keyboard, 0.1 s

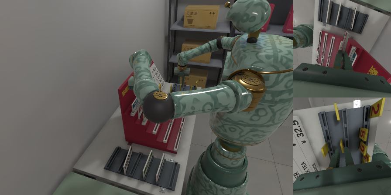R 241 728 1213, 0 100 0, 98 0 -22, 16. L -37 511 688, -1 100 -1, -96 0 28, 5. Base. Camera 824, -2 58 82, 100 3 0

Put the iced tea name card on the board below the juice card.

L> d16 f18 w11 e1 x5
